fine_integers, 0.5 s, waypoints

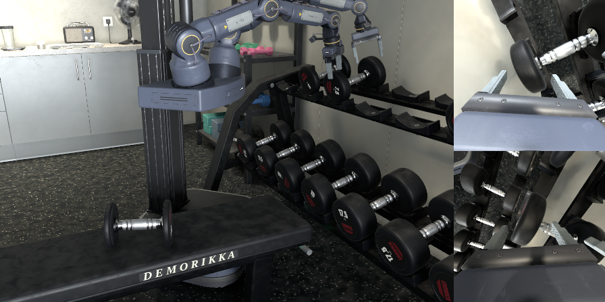R 513 323 855, 12 25 -96, 21 94 27, 93. L 641 456 904, 25 11 -96, -94 -19 -27, 94. Camera 763 -1534 1096, -36 88 -31, 93 37 -2
51290,32334,85534,3461,30071,4061,9319,64058,45640,90444,-22426,18161,-1826,9431

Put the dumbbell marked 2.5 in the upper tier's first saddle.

47139,23590,91018,2282,30427,3568,9319,60565,40453,96222,-25064,14825,-1685,9431
